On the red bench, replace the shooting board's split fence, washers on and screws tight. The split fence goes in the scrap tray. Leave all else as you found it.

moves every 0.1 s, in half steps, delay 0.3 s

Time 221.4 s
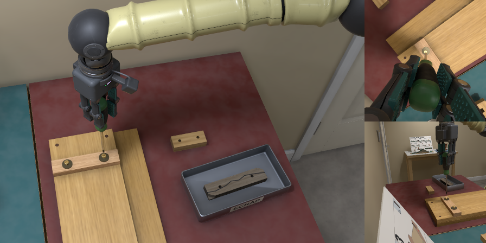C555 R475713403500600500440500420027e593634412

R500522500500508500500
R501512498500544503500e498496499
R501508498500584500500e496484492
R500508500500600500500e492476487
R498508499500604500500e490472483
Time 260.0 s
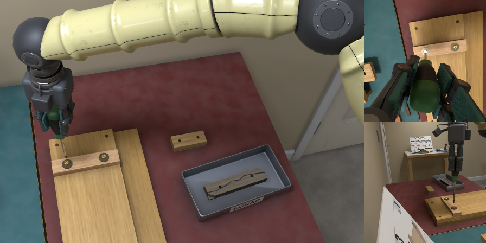C555 R453713396500600500598500482028e563609377

R500500500500392500500e515534538
R500500500500392500500
R500500500500392500500e513536534
R501500498501392498500
R500500500502392501500e510532527
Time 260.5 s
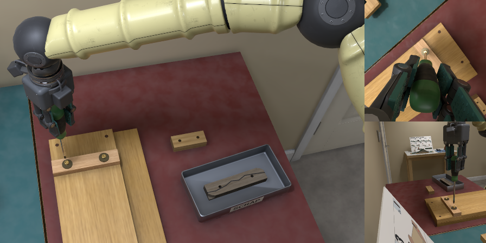C555 R453713397500600500565500576028e567618388

R500500497500392500500
R501500498500396500500e508532523
R500500500500396500500
R500500500500398500500e505532521
R501500498500396500500
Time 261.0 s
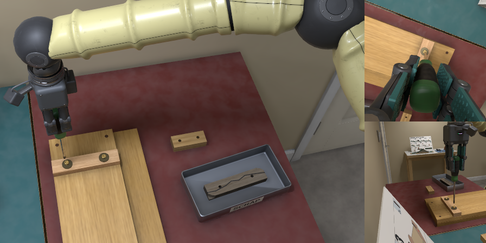C555 R453713397500600500458500591028e570627396

R500500500502398501500e506528516
R500500500502428501500
R500500500500470500500
R500498497
hold
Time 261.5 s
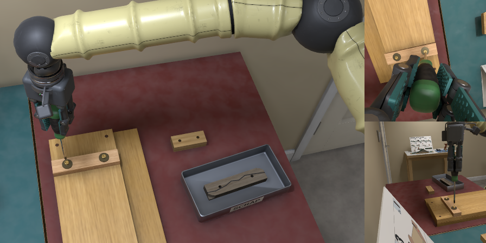C555 R453713397500600500401500514028e572635401

hold
R500508500501496498500
R500518500501490498500
R500522500500492500500
R500522500
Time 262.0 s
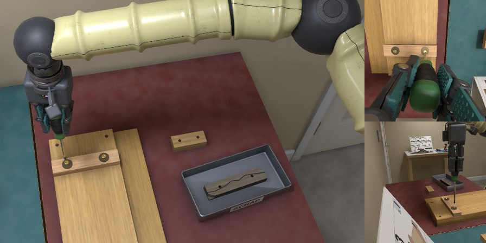C555 R453713397500600500400500501028e572636402

R501514498500530500500e494480488
R501508498500574500500e490458476
R500508500501598498500e490464476
R500508500501604498500e489470477
R502508501500604500500e489470477
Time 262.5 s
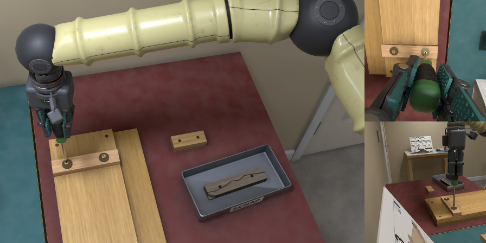C555 R453717397500600500400500506028e571635401

R502508501500604500500e489468475
R501508498501606498500e487468471
R500508497501608498500e483468468
R498508499501610498500e483468466
R500508500498610499500e481468464
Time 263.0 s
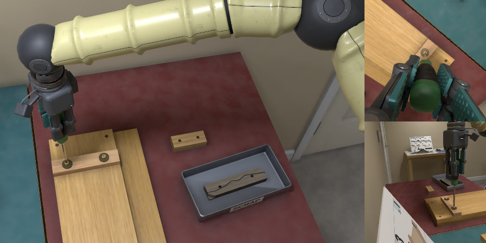C555 R453717397499600500440500580028e569626395

R500508500500610500500e481466462
R498508499501610498500e477470459
R498508499501612498500e475470455
R498508499501612498500e475470453
R498508499501610498500e474472450
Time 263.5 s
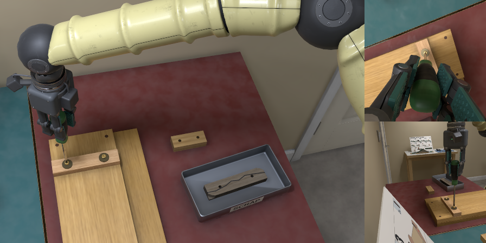C555 R454718397499600500546501589028e566617386

R498508499500608500500e473474449
R500508500500610500500e471476447
R500508500501610498500e471478445
R500508500501610498500
R500508500500608500500
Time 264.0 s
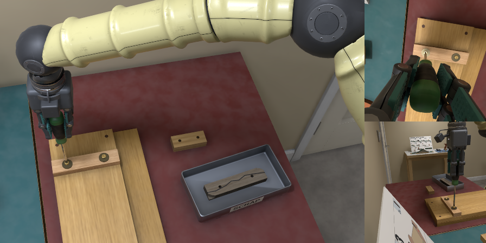C555 R453718396500600500599500514028e560608374

R500498500500580500500
R501478498501522498500
R500466500501466498500e517492514
R500476500501422498500e527506544
R502494501500398500500
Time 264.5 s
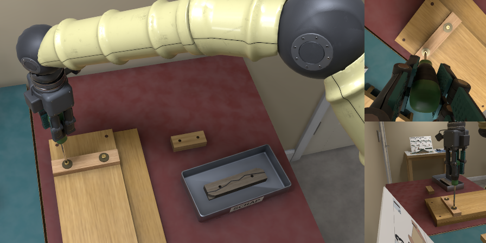C555 R453718396500600500560500420028e553603359

R499502502498392499500
R498498499498392499500e526524553
R500498497500392500500
R502498501500392500500e524528549
R500502500500392500500
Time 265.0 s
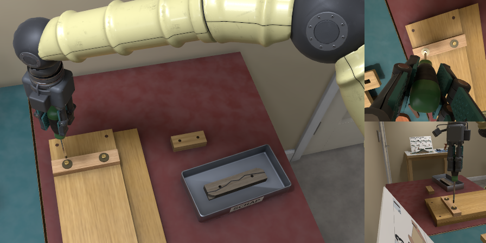C555 R453713397501600500598499479028e559605369

R500502500500392500500e519532546
R500500497500392500500
R501498498500394500500e517534539
R500500500501392498500
R500500500501392498500e510536534
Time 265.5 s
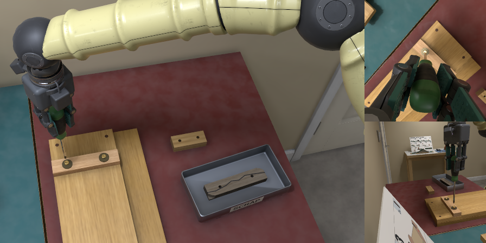C555 R453713396500600500567500575028e565613382

R498500499500392500500
R500500500500392500500
R500500500500394500500e510534527
R500500497500396500500
R501500498501396498500e507532522
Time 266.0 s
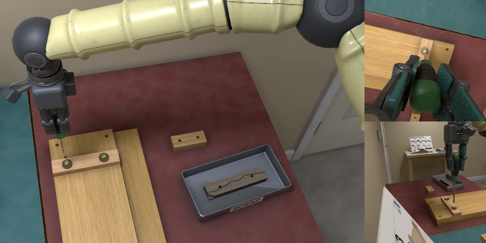C555 R453713396500600500470500595028e569622392

R500498500501398498500
R500500500498398499500e506532519
R500500497498396499500
R500500500500396500500e506528516
R500500500500404500500
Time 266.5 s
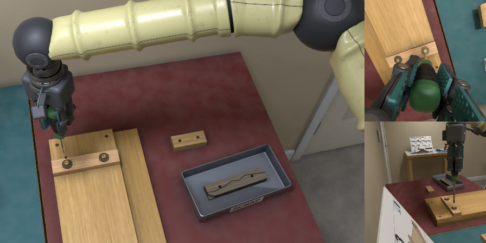C555 R453713397500600501403500525028e571630398

R500500500500442500500
hold
hold
R501498498500500500500
R501500498500498500500
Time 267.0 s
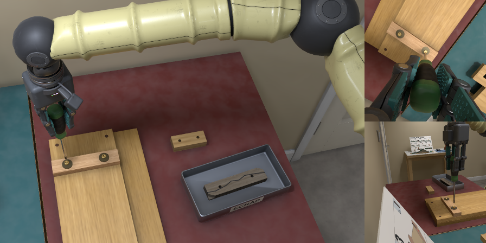C555 R453713397500600500417500444028e572637402

R501510498500496500500
R500522497500494500500e500516507
R498524499500494500500e500518507
R500522500500504500500e497504500
R500512500500544500500e494468481
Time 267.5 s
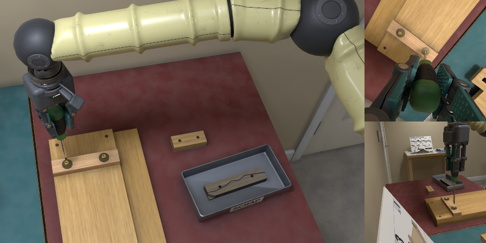C555 R453715396500600500419500441028e572637402

R501508498500584500500
R498508499500602500500
R499508502500604500500e491468479
R500508503500604500500e490474480
R502508501501606498500e491472479
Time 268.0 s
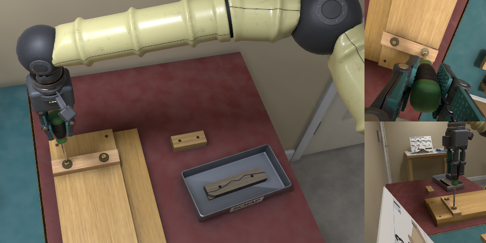C555 R453718396500600500402500478028e571634400

R500508500501606498500e489470475
R500508500501608498500e487468471
R500508500500610500500e483468468
R500508500500608500500e484468467
R501508498501608498500e481466462
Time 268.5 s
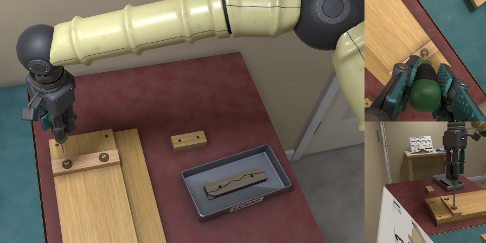C555 R453718397499600500430500571028e569625394

R501508498500610497500e479468460
R500508500498610499500e477470459
R498508499498610499500e475472455
R500508497501610498500e475472453
R500508497501610498500
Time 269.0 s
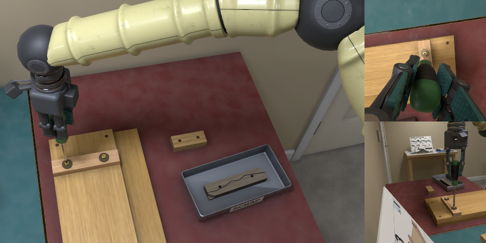C555 R453718397499600500516500599028e565616385

R498508499500602500500
R498508499500594500500
R499508502500594500500e482488467
R500508500500600500500e482490467
R500508500500604500500e473486451
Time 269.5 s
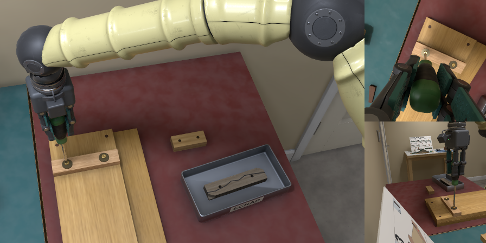C555 R453718396500600500595500530028e559608372

R500508500500610500500e467484442
R498508499501610498500e465488438
R498508499501608498500e465492438
R501502498501590498500e472492446
R501482498501534498500
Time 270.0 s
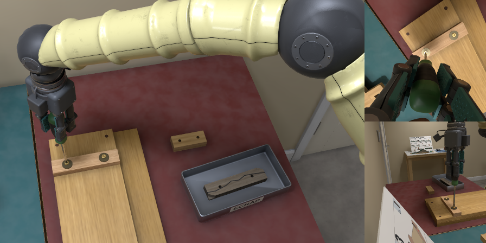C555 R453718397499600499577500436028e554603361

R501466498501476498500
R500472500501432498500
R502492501500408500500e528506550
R500502500500400500500e530512558
R500500500500402500500
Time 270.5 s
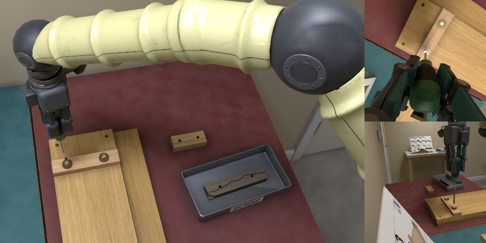C555 R453713396500600500554500416028e550600352

R500496500500408500500
R501498498500412500500
R500500500501408498500
R500500500501404498500
R500500500498402499500
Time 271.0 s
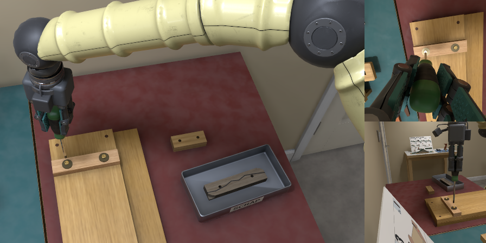C555 R453713396500600500600500492028e557603365

R501500498500400500500
R500500500500400500500e519528546
R500500500500400500500
R500500500500400500500
R501500498500400500500e515532538
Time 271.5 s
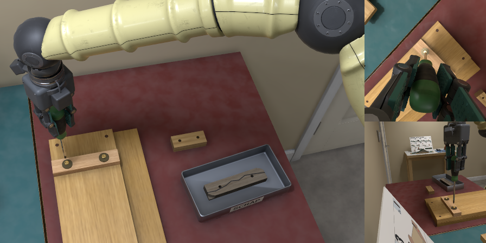C555 R453713397500600500572500569028e563608376

R500500497501400498500
R500500500501404498500e513532534
R500500500500438500500
R500500500499478502500
hold
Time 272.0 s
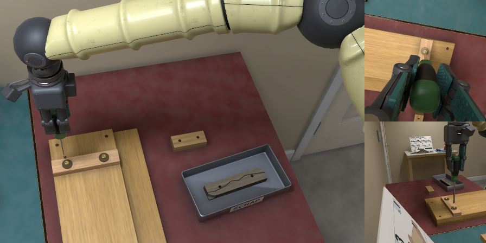C555 R453713396500600500475500597028e567617387

hold
hold
hold
R503510500501494498500
R503522500501490498500
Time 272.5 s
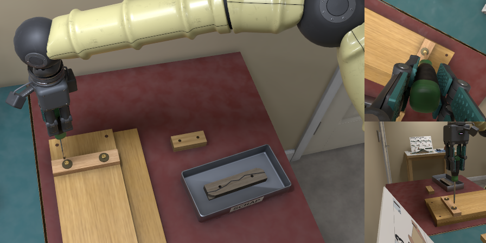C555 R453713396500600500458500591028e568619390

R501526498
R500520500500506500500
R500510500502544501500
R501508498502582501500e490478476
R500508500500598500500e487474471
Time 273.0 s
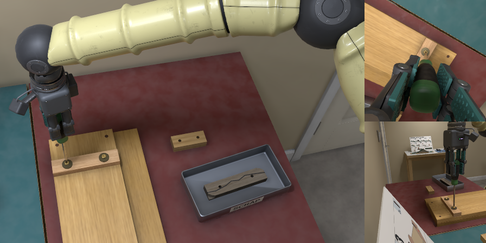C555 R453718396501600500454500589028e567621391

R500508500500602500500e481472464
R498508499500604500500e479472460
R498508499501604498500e477472457
R498508499501602498500e475472453
R500508500501604498500e475474453
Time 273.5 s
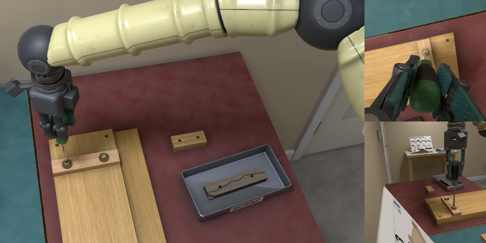C555 R454718396500600500532500595028e565615384

R500508500500604500500
R499508502501604498500
R499508502501604498500
R500508500501604498500e471484445
R500508500501604498500e471488447
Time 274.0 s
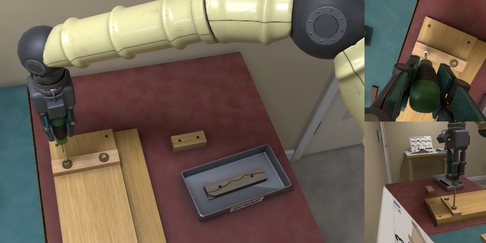C555 R454718396499600499597501526028e560608373

R502508501501604498500e468490445
R502508501501604498500
R500508500501602498500
R500508500501598498500
R500506500501590498500e476500461
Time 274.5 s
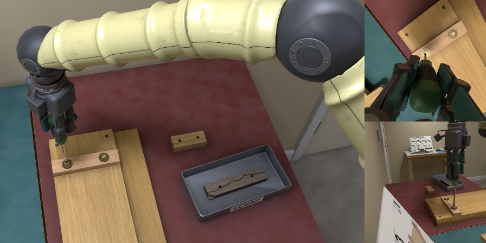C555 R453718396500600500575500434028e553603358

R500492500501552498500e500496493
R502472501501498498500e518488513
R502466501500448500500e528490530
R501480498500412500500e531498549
R500498500500396500500e530508558
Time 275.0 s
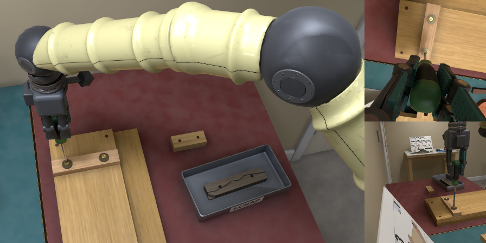C555 R453717396500600501517500401028e547601348

R499502502498394499500
R500502500498400499500e526516556
R501498498500408500500
R501498498500410500500
R500498500500402500500
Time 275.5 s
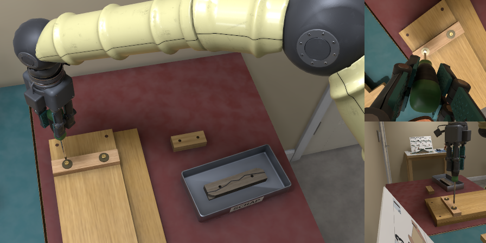C555 R453714396500600500581500442028e555602360

R500500500500396500500
R500502500500394500500
R500500500501394498500
R500500500501390498500e519532546
R498498499500392500500
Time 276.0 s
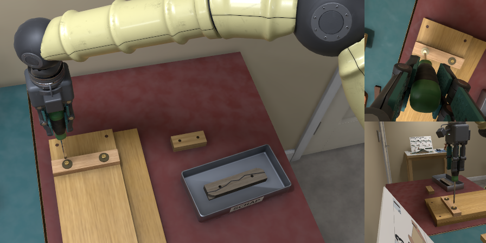C555 R453713396500600500591500541028e561606373

R501500498500394500500e519534543
R501500498500390500500
R500500500500392500500
R500500500501392498500e512536535
R500500500501392498500
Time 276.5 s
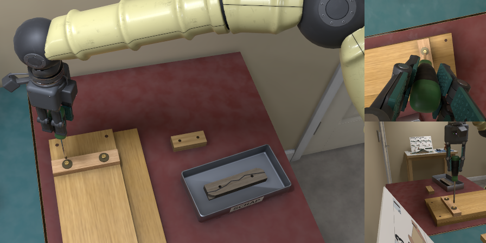C555 R453713396500600500511500599028e566614385

R500500500498392499500
R500498500500394500500e510532527
R500500497500396500500
R500500497500396500500e507532522
R500500500500404500500
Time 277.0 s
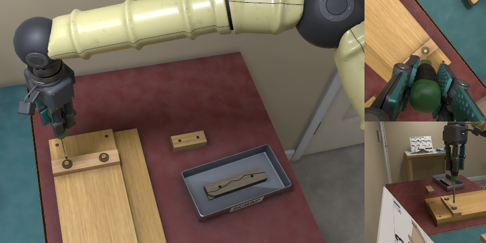C555 R453713397501600500426500567028e569623393

R500500500500442500500
hold
R500498497500498500500
hold
R501502498500498500500
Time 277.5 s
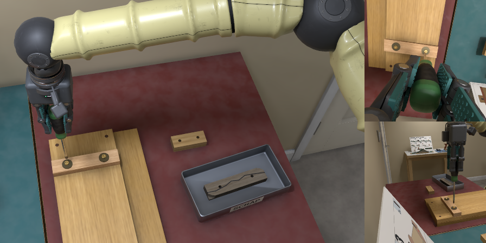C555 R453714397500600500401500487028e571631399

R498512499500492500500
R497520498500486500500e495518507
R498524499500490500500e497520508
R500522500500504500500e498510503
R502512501500544500500e496494495
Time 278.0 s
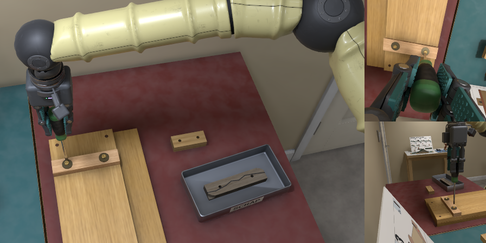C555 R453715396500600500401500483028e571631399

R500508500500582500500e492482487
R500508500501600498500e491476481
R500508500501604498500e489472477
R502508501500606500500e487470476
R502508501500610500500e487468473
